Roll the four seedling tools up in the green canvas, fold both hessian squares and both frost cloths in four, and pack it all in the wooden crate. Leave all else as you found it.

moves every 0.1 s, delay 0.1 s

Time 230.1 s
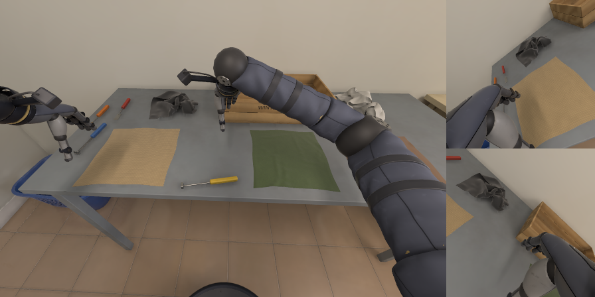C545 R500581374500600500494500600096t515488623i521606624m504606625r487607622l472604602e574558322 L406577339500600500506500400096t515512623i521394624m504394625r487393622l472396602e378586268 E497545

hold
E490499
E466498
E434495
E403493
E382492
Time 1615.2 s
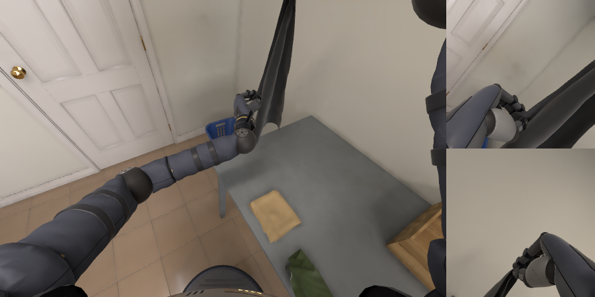C550 R541512392553575538562434544000t514540625i520550626m504549626r487547622l472549609e557500306 L532588390570511570569512429000t515456622i521445625m504445624r487449622l472447609e445598307 E500550

R512510494499490502500 L490500484495505510500
R515512493499488502500 L488500480494506513500
R516514493498488502500 L488499479493507514500e472487504
R515514493498487502500 L487499479493507514500e474485505
R514514493498487502500 L487499480495506514500e477485504
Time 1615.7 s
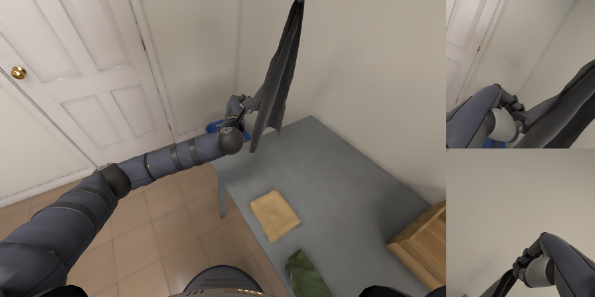C550 R548519390543578546553437557000t514540625i520550625m504549626r487547622l472549609e575499303 L526589380572535560558518420000t515456622i521445625m504445624r487449622l472447609e432595308 E500550

R514514493498488501500 L488499479496506513500e479485503
R514514492498488501500 L489497479496507513500
R514514492497488502500 L489497479496507514500
R513513493497488502500 L489495479497507514500
R513513493498488501500 L490492478498507513500
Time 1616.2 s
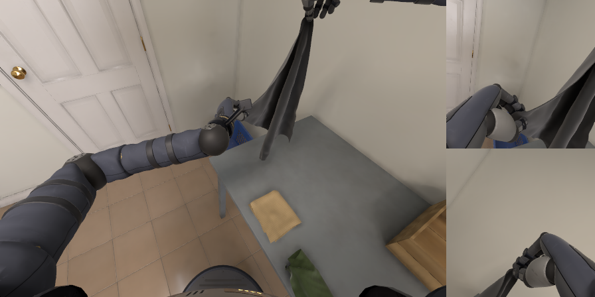C550 R556528386527581551538442572000t514540625i520550625m504549626r487547622l472549609e599504295 L518588366566559547540525412000t515456622i521445625m504445624r487449622l472447609e419585309 E500550

R513513493498488501500e529511483 L489490478499507513500
R513513493498488501500e528511482 L489489478499507514500e487477505
R513512492498488501500 L490487478499507514500e490476505
R512513492498488501500 L491486479499507514500e492476505
R512514491498488501500 L493486480500506513500e495478505
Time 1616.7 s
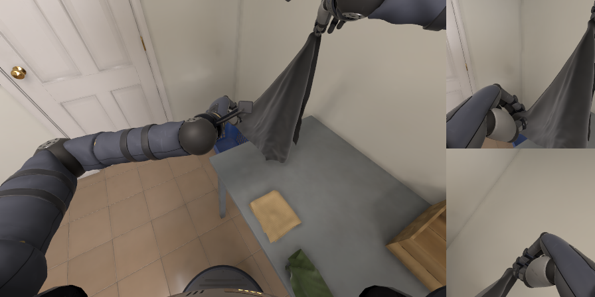C550 R562535382514583553521445581000t514540625i520550625m504549626r487547622l472549609e615511286 L512582354554576538520532407000t515456622i521445625m504445624r487449622l472447609e413573312 E500550

R512514491498489500500 L494486481500506513500e497478505
R510515491498489500500 L495486482500506513500
R509516490498489501500 L496486483501506512500
R509516490498490501500 L498486484501506512500
R510516490498490500500 L499485484502505512500
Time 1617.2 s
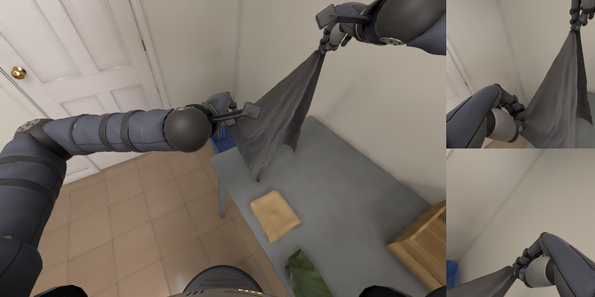C550 R567543377503585552505448585000t513541625i520550625m504550626r487547622l472549609e625519278 L509576344540585534503536407000t515456622i521445625m504445624r487449622l472447609e412564314 E500550

R509517490498490500500 L499484484503505511500
R509518490498490500500 L500483485504505511500
R509518489498490500500 L501482485505505512500e510475506
R509518489498491500500 L501482486505505512500
R508518490498492500500 L501483487505504510500
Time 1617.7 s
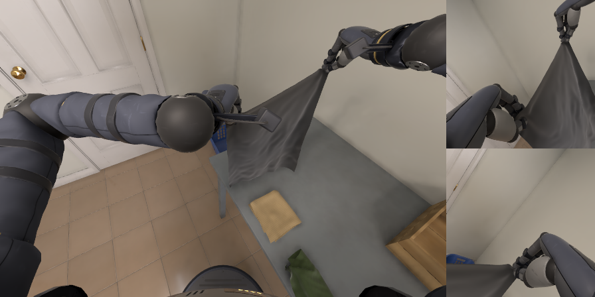C550 R572554370493587548487451586000t513541625i520550625m504550626r487547622l472549609e634531267 L508566335521590538484542411000t515456622i521445625m504445624r487449622l472447609e418549317 E500550

R507516492498493500500 L502485489505504509500
R506512494499494500500 L502488492504503507500
R504509496499496500500 L501491495503502505500
L500495498
hold
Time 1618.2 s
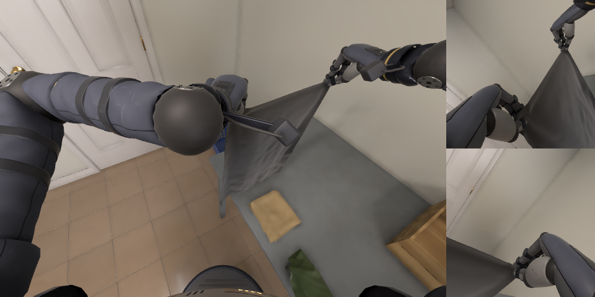C550 R575560367489588546479453586000t513541625i520550625m504550626r487547622l472549609e636535262 L509560332513589544475545414000t515456622i522444625m504445624r487449622l472447609e422542319 E500550

R500500500
L499500499
hold
hold
hold
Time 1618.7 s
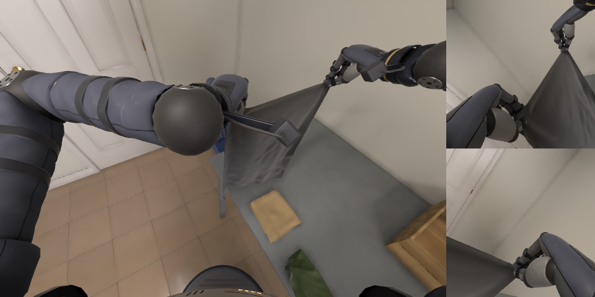C550 R575560367489588545479453586000t513541625i520550625m504550626r487547622l472549609e636535262 L509560332513589543475545414000t515456622i522444625m504445624r487449622l472447609e422542318 E500550

hold
hold
hold
hold
hold
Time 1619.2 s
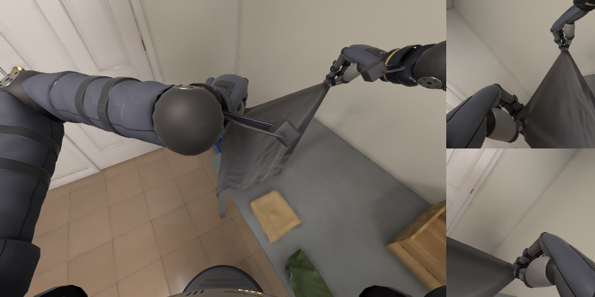C550 R575560367489588545480453586000t513541625i520550625m504550626r487547622l472549609e636535262 L509560332513589543475545414000t515456622i522444625m504445624r487449622l472447609e422542318 E500550

hold
hold
hold
hold
hold
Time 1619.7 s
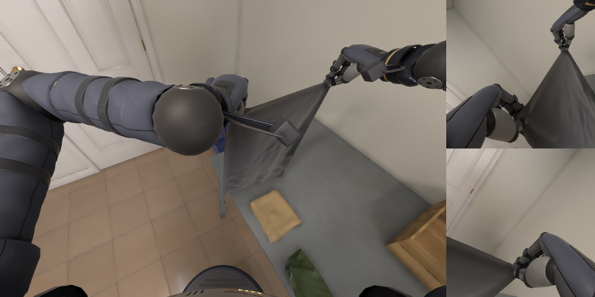C550 R575560367489588545480453586000t513541625i520550625m504550626r487547622l472549609e636535262 L509560332513589543475545414000t515456622i522444625m504445624r487449622l472447609e422542318 E500550

hold
hold
hold
hold
hold
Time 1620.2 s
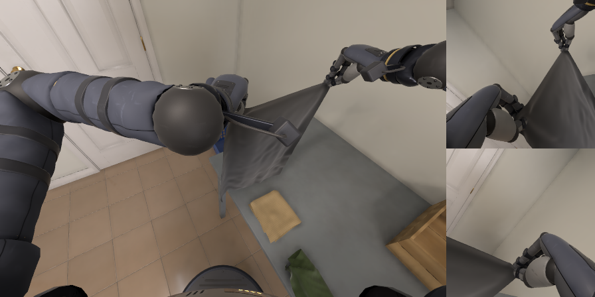C550 R575560367489588545480453586000t513541625i520550625m504550626r487547622l472549609e636535262 L509560332513589543475545414000t515456622i522444625m504445624r487449622l472447609e422542318 E500550

hold
hold
hold
hold
hold
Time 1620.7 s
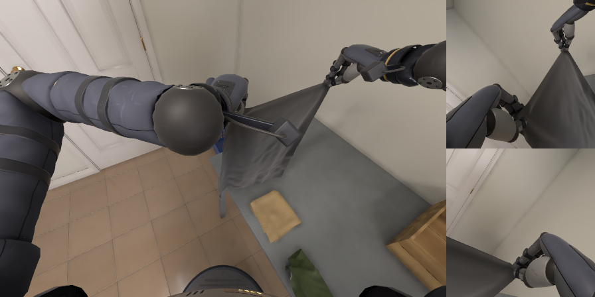C550 R575560367489588545480453586000t513541625i520550625m504550626r487547622l472549609e636535262 L509560332513589543475545414000t515456622i522444625m504445624r487449622l472447609e422542318 E500550

hold
hold
hold
hold
hold
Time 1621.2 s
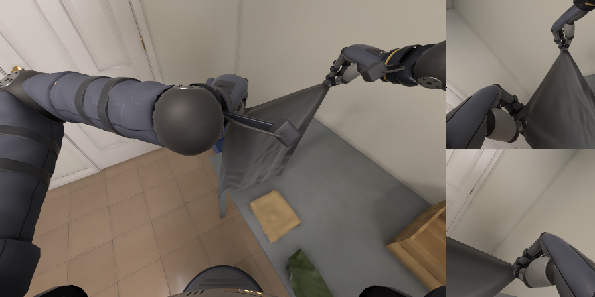C550 R575560367489588545480453586000t513541625i520550625m504550626r487547622l472549609e636535262 L509560332513589543475545414000t515456622i522444625m504445624r487449622l472447609e422542318 E500550

hold
hold
hold
hold
hold
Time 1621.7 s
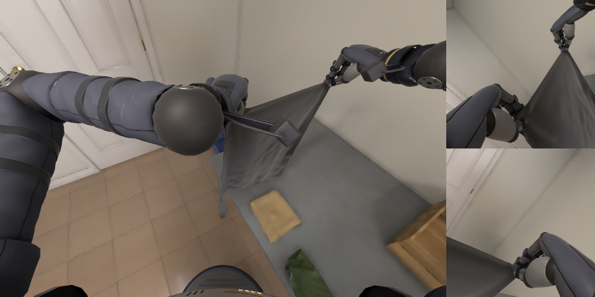C550 R575560367489588545480453586000t513541625i520550625m504550626r487547622l472549609e636535262 L509560332513589543475545414000t515456622i522444625m504445624r487449622l472447609e422542318 E500550

hold
hold
hold
R502500498 L502501496
R504500495 L505502492e508496502
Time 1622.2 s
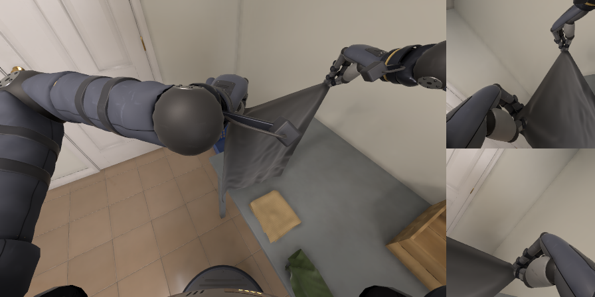C550 R575560367489588545479453586000t513541625i520550625m504550626r487547622l472549609e636536261 L509560331513589543475545414000t515456622i522444625m504445624r487449622l472447609e423542319 E500550

R505501495 L507504490e510493502
R505502496 L507505491e510492501
R504503498 L505507494e507492500
R501504501 L502508498e501495500
R497508505 L498510503e496500499
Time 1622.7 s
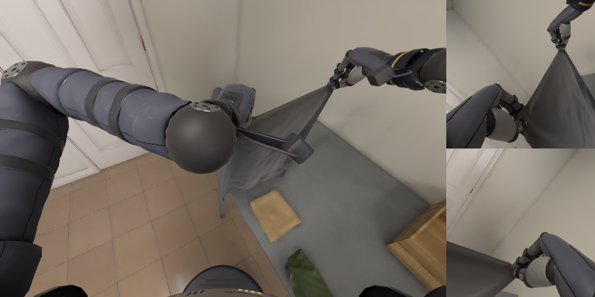C550 R577561365489588546480453586000t513541625i520550625m504550626r487547622l472549609e637537259 L512563328513589544475545414000t515456622i522444625m504445624r487449622l472447609e426539319 E500550

R495512508 L495512507
R494513511 L493512510
R493513512 L493513511
R492513513e494493515 L493513513500499500500
R492513514 L491513515500498500500
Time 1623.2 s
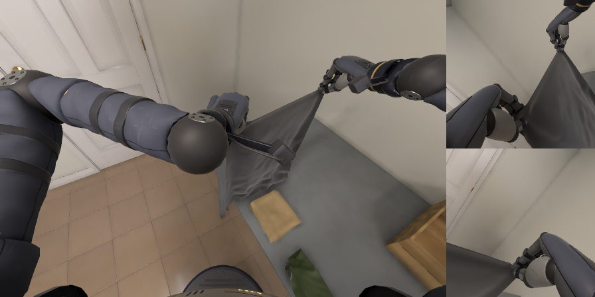C550 R573569371489588545479453586000t513541625i520550625m504550626r487547622l472549609e635535266 L510571333513589543476545414000t515456622i522444625m504445624r487449622l472447609e421543318 E500550

R492513516 L491514516500498500500
R491514516 L490515516500497500500
R491514516 L490514517501497500500
R492515516 L490515517501497500500
R492516516500499500500 L491516516501497499500
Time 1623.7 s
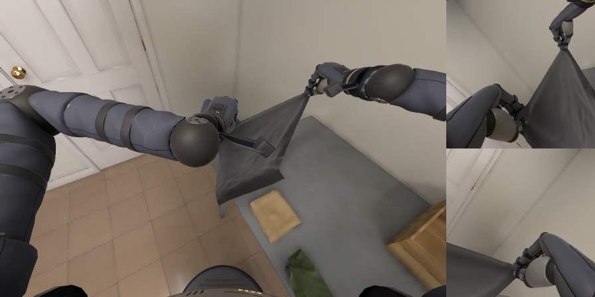C550 R569577380489589545479453586000t513541625i520550625m504550626r487547622l472549609e631535276 L505579342510589545480546413000t515456622i522444625m504445624r487449622l472447609e415549316 E500550

R492517516 L491518516501498499500
R491517517501499500500 L490518517502498500500
R491517517 L489518518502497500500
R491518516500499500500 L490518517502497500500
R491518516500498500500 L491519517502498500500
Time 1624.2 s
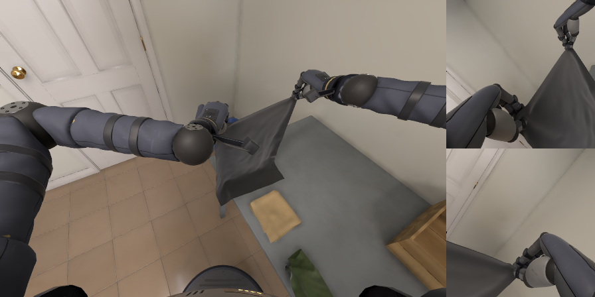C550 R564585389488588545478453586000t513541625i520550625m504550626r487547622l472549609e627538284 L500588351509588547484548414000t515456622i522444625m504445624r487449622l472447609e411555315 E500550

R492518516 L490518517502498499500
R492517516e488507517 L490518517502497499500
R491517516501499500500 L490518517501497500500
R491518516 L491518516501497500500
R492518516 L491518516
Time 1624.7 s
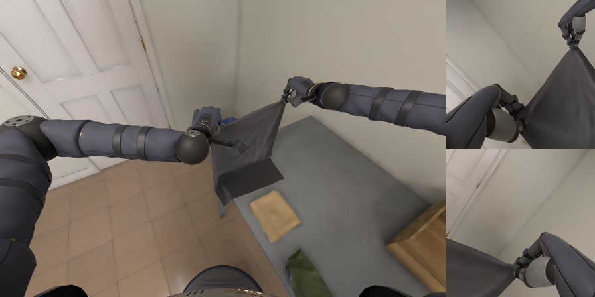C550 R559597399487588545476453585000t513541625i520550625m504550626r487547622l472549609e619544295 L494599361506586550489550414000t515456622i522444625m504445624r487449622l472447609e408562312 E500550

R492517516501500500500 L491517516502498500500
R492517515502499500500 L491517516502497500500
R492518514 L491517516501497499500e499507498
R493517514501500500500 L492517515501498499500e500504499
R493514513502500500500 L492514513501498500500e500504499
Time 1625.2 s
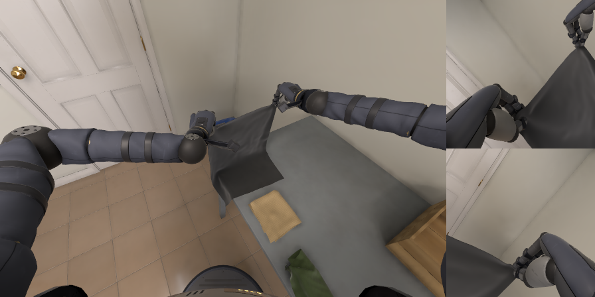C550 R554606407486588546475452584000t513541625i520550625m504550626r487547622l472549609e612552302 L490609370505585552493553415000t515456622i522444625m504445624r487449622l472447609e406566310 E500550

R494511509 L494511510
R497507506 L496508507501499500500
R499503503
hold
R500500499
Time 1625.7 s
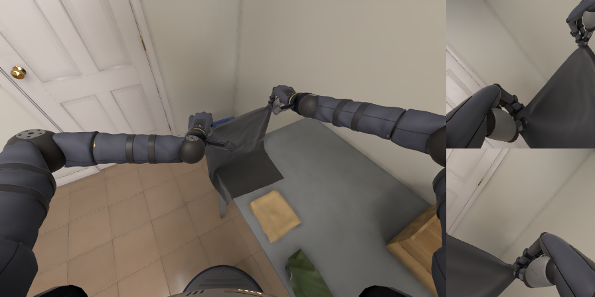C550 R552610410486587547475451583000t513541625i520550625m504550626r487547622l472549609e609556304 L488613374504585553495553416000t516456622i522444625m504445624r487449622l472447609e407568310 E500550

hold
hold
hold
hold
hold
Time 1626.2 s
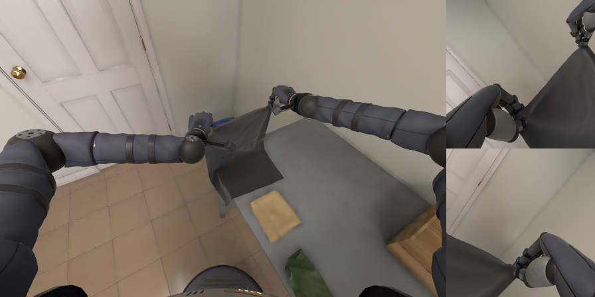C550 R552610410486587547475451583000t513541625i520550625m504550626r487547622l472549609e609556304 L488612374504585553495553416000t516456622i522444625m504445624r487449622l472447609e407568310 E500550

hold
hold
hold
hold
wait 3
R502494496 L502495495
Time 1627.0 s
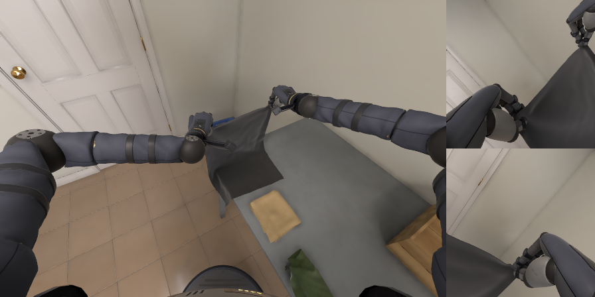C550 R552610410486587547475451583000t513541625i520550625m504550626r487547622l472549609e609556304 L488612374504585553495553416000t516456622i522444625m504445624r487449622l472447609e407568310 E500550

R505488491 L505489490499501500500
R508482486499500500500 L508483485499502500500
R509479483 L509480482499503500500
R510477482499501500500e514477487 L509478482499503500500e500495501
R510478482e513477486 L509479482499502500500e502488504
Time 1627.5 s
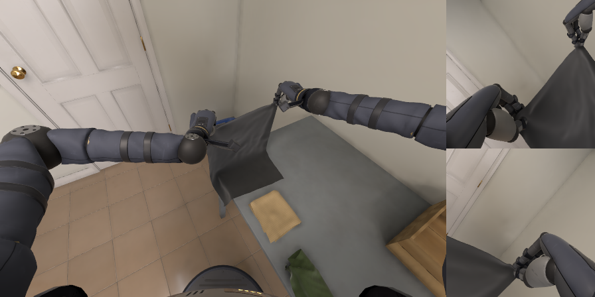C550 R556602404486587547475451584000t513541625i520550625m504550626r487547622l472549609e614550300 L491605367506585552492552415000t515456622i522444625m504445624r487449622l472447609e406566311 E500550

R509478482498500499500e513480485 L509481482499502500500e503486505
R510479482498500499500e512482484 L509480483499503501500e504487504
R510479483 L509480483499503501500
R510479483500501500500 L509481483499502500500
R510479482 L509482483498502500500
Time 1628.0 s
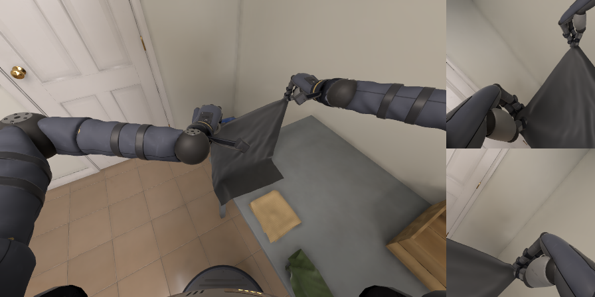C550 R562588393487588546476453585000t513541625i520550625m504550626r487547622l472549609e623539289 L497592356508586550488551415000t515456622i522444625m504445624r487449622l472447609e409559313 E500550

R509479482499501500500 L509482483498503500500
R509479482 L508482483498503500500
R510480482500501500500 L508482483498503501500e507488504
R510480482 L508482483498503501500e509487504
R510481483500501499500 L508483484498502500500e509488504
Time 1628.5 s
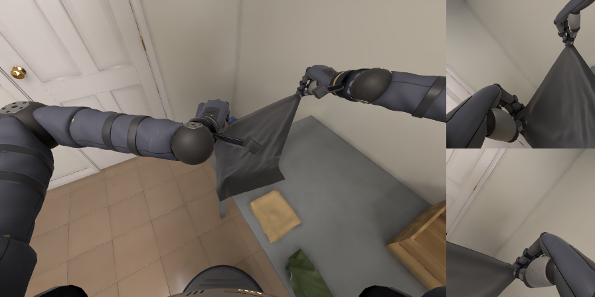C550 R567577383488588546478453585000t513541625i520550625m504550626r487547622l472549609e629534278 L502583347509588546483547414000t515456622i522444625m504445624r487449622l472447609e412553315 E500550

R509481484 L508484485499502500500e509490504
R508481485500501500500 L507484486499502500500e508490504
R508482486 L507486487499503500500e509491504
R508483487 L507487487
R508484488 L507487488500502500500
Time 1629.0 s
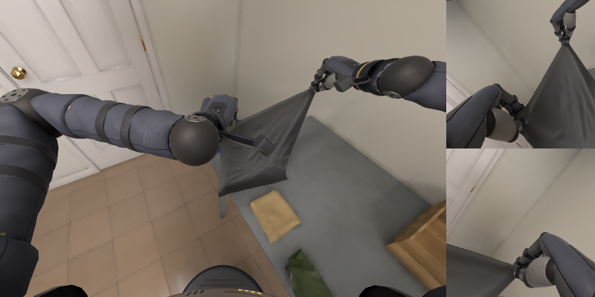C550 R572568374489588546479453586000t513541625i520550625m504550626r487547622l472549609e634533269 L506575339511589544479546414000t515456622i522444625m504445624r487449622l472447609e417549317 E500550

R507485489 L507489489499502501500
R506485490 L506489489500502500500
R506486490 L506489490500502500500
R505487491 L505491491500502500500
R505489493 L504493492
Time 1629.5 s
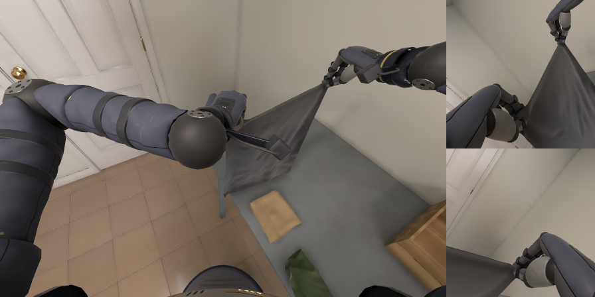C550 R575560368489588546479453586000t513541625i520550625m504550626r487547622l472549609e636535262 L510569333513589544476545414000t515456622i522444625m504445624r487449622l472447609e422545319 E500550

R504492495 L503495494500501500500
R502494497 L502496497
R501497499 L501498498
hold
R500500500
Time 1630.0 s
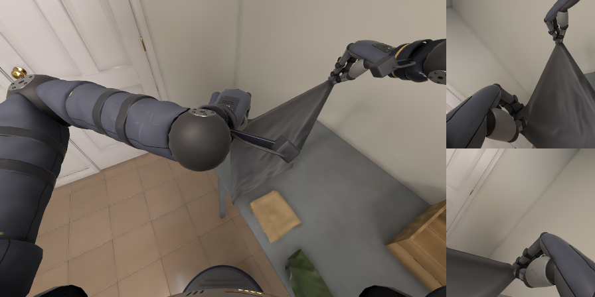C550 R577558367489588546479453586000t513541625i520550625m504550626r487547622l472549609e637535260 L511568331513589544475545414000t515456622i522444625m504445624r487449622l472447609e424544319 E500550

hold
hold
hold
hold
hold
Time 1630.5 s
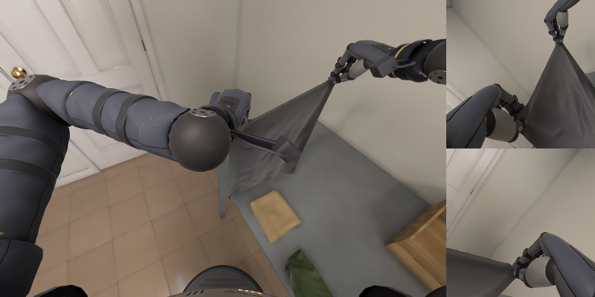C550 R577558367489588546479453586000t513541625i520550625m504550626r487547622l472549609e636535260 L511568331513589544475545414000t515456622i522444625m504445624r487449622l472447609e424544319 E500550

hold
hold
hold
hold
hold
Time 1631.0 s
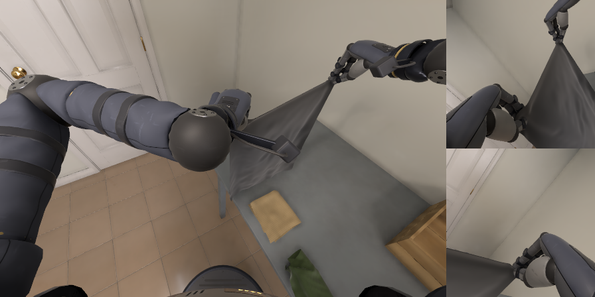C550 R577558367489588546479453586000t513541625i520550625m504550626r487547622l472549609e636535260 L511568332513589544475545414000t515456622i522444625m504445624r487449622l472447609e424544319 E500550

hold
hold
hold
hold
hold
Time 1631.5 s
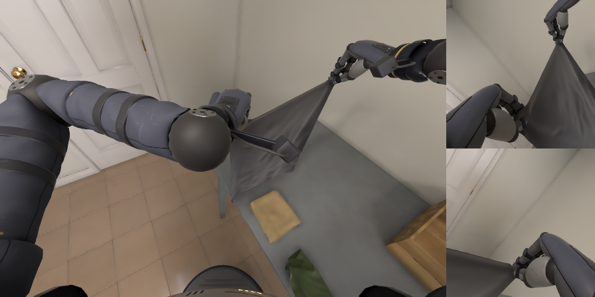C550 R577558367489588546479453586000t513541625i520550625m504550626r487547622l472549609e636535260 L511568332513589544475545414000t515456622i522444625m504445624r487449622l472447609e424544319 E500550

hold
hold
hold
hold
hold
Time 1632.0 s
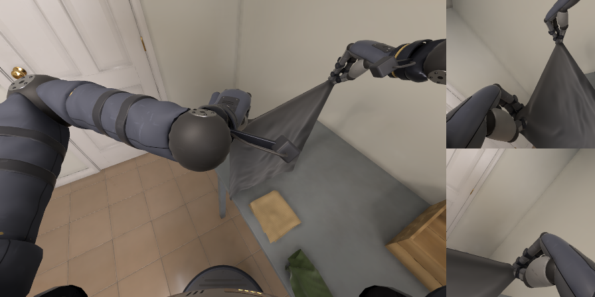C550 R577558367489588546479453586000t513541625i520550625m504550626r487547622l472549609e636535260 L511568332513589544475545414000t515456622i522444625m504445624r487449622l472447609e424544319 E500550

hold
hold
hold
hold
hold
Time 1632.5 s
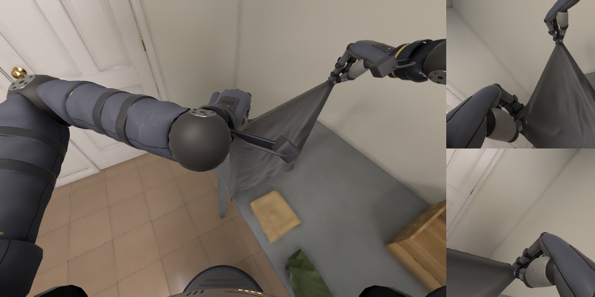C550 R577558367489588546479453586000t513541625i520550625m504550626r487547622l472549609e636535260 L511568332513589544475545414000t515456622i522444625m504445624r487449622l472447609e424544319 E500550

hold
hold
hold
R500503501 L499503500e498497499
R499507502e499497501 L499507501e497501499
R498510503 L499510502
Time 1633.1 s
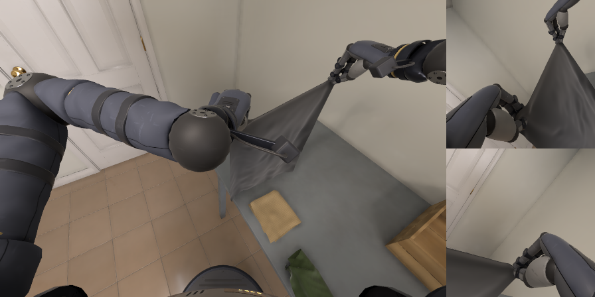C550 R576559367489588545479453586000t513541625i520550625m504550626r487547622l472549609e636534261 L511568332513589544475546415000t515456622i522444625m504445624r487449622l472447609e423544319 E500550

R497511505 L498513502
R496514507 L497513503
R496514509 L496513506
R494514511 L495513509500499500500
R493513513 L493513512500498500500
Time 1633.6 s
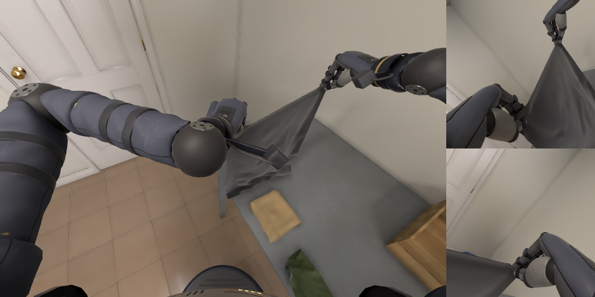C550 R575565371489588546479453586000t513541625i520550625m504550626r487547622l472549609e635534264 L510575334513589544475545414000t515456622i522444625m504445624r487449622l472447609e421548319 E500550

R492513515 L491513514500497500500
R491513516 L491512515
R491514515 L492514515500498500500e490505496
R492515515 L492514515500497499500
R492515516500500500500 L492514515501497499500
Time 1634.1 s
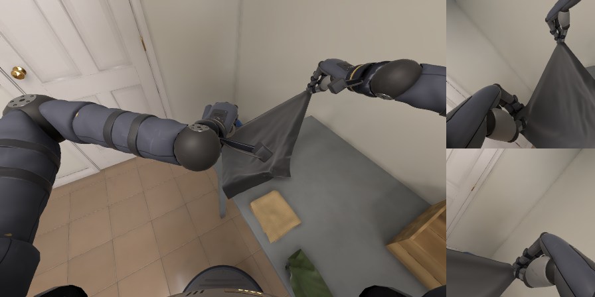C550 R569574380489588545479453586000t513541625i520550625m504550626r487547622l472549609e631533275 L505584343511589544480545413000t515456622i522444625m504445624r487449622l472447609e415553316 E500550

R492516516 L491515515502498500500
R491516516500499500500 L491517515502498500500
R491516516 L491517515501497500500
R492517515500499500500 L491517515501497500500
R492518515e490505517 L492516515502498499500e493507497
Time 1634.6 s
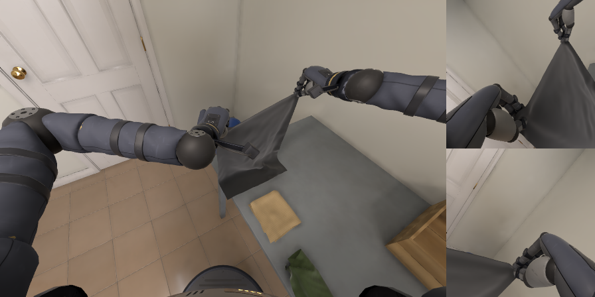C550 R565584389488589545477454586000t513541625i520550625m504550626r487547622l472549609e626536285 L500593352508588547485548413000t515456622i522444625m504445624r487449622l472447609e411559314 E500550

R491517516501499500500 L492517515502498499500e493507496
R491517516 L491517516502498500500e494509496
R491517516500499500500 L491517515502498500500e497507497
R492517515500499500500 L491517515501497500500
R492517515501499500500 L491516515501497499500
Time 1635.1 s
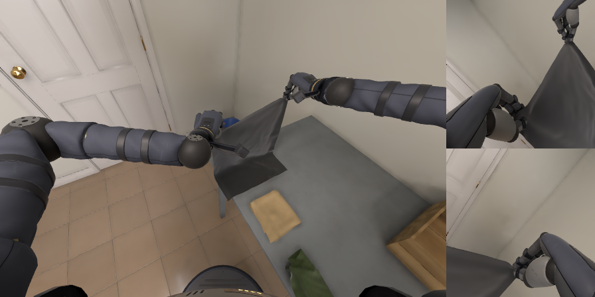C550 R560593398487589545476454585000t513541625i520550625m504550626r487547622l472549609e619540294 L496602361507586550489550414000t515456622i522444625m504445624r487449622l472447609e409563312 E500550

R492517515 L492516515501498499500
R492517515501500500500 L492517515501498500500
R492517515 L491517515501498500500
R492518515502500500500 L491518515501498500500
R492517514 L492517515501498500500e501505499
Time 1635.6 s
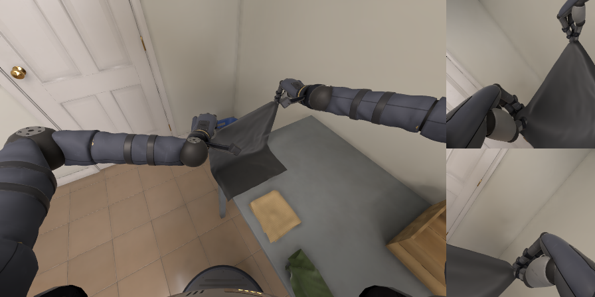C550 R555603407487588546475452584000t513541625i520550625m504550626r487547622l472549609e613549302 L491611369505585552492552415000t515456622i522444625m504445624r487449622l472447609e407568310 E500550

R493516513 L493515514501498500500
R494513512501499501500 L493513512501498500500
R495511509 L494511509
R496507506501500500500 L496507506
R498503503 L498504503
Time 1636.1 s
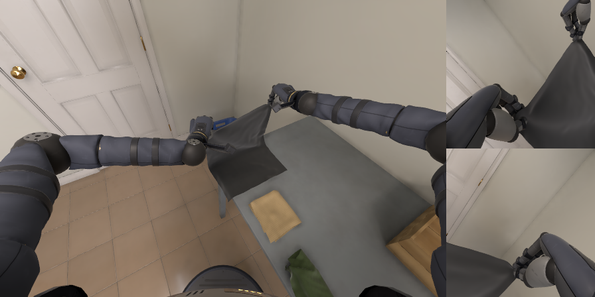C550 R551610412485587547475451583000t513541625i520550625m504550626r487547622l472549609e607555306 L487618376504585553495553415000t516456622i522444625m504445624r487449622l472447609e408571310 E500550

hold
hold
hold
hold
hold
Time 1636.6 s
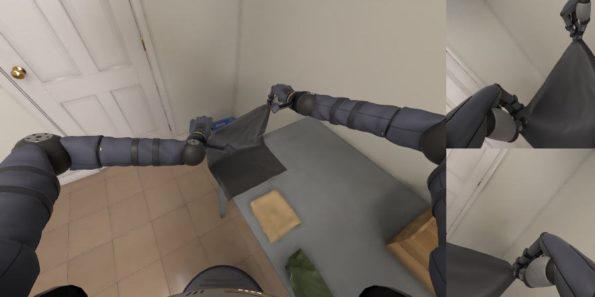C550 R551610413486587547475450583000t513541625i520550625m504550626r487547622l472549609e607556306 L487619376504585553495553415000t516456622i522444625m504445624r487449622l472447609e408571310 E500550

hold
hold
R500505501501500500500 L498505502501499500500
R499511501503500501500 L497511503502498500500
R498518501503500501500 L497516503502498500500
R499521500504500501500 L497519503503498500500e504509499
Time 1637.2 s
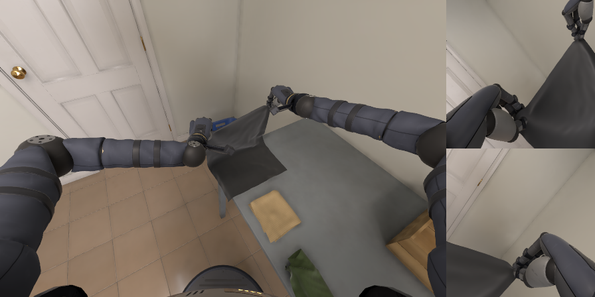C550 R551613413485586550475448582000t513541625i520550625m504550626r487547622l472549609e607563305 L487622377503584554496554416000t516456622i522444625m504445624r487449622l472447609e409574309 E500550

R499522499504500501500 L497520502503498499500
R501522498503500501500 L499519499503499499500
R502520494503500501500 L501518495503500500500
R505519489503500501500 L503517492503500500500
R508518485503500501500e507523483 L506516488504500500500
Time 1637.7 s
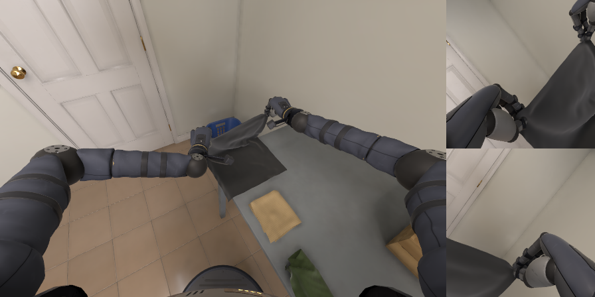C550 R551624412484583554476444579000t513540625i520550625m504550626r487547622l472549609e606576302 L486632377502581558498558419000t516456622i522444625m504445624r487449622l472447609e411579308 E500550

R510518483503500501500 L508517485504500500500
R511518481503500501500 L508517484503500500500e509513498
R511518481 L508516485503500500500
R509517482503500500500 L508515486503500500500
R508517484503500501500 L507516486503500500500
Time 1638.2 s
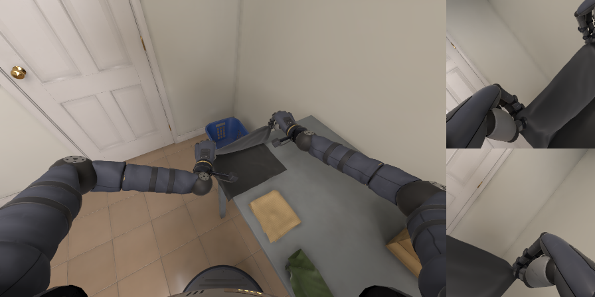C550 R557635402482579558477439576000t513540625i520550625m504550626r487547622l472549609e610591288 L490641369502577564498564423000t516456622i522444625m504445624r487449622l472447609e416589306 E500550

R508519484503500501500 L506515486504500500500
R508518483503500501500 L507515485504500500500
R508518483503500501500 L507515485503500500500e511512496
R508517484503500501500 L508515486503500500500
R508518484502500501500 L507515486503500500500
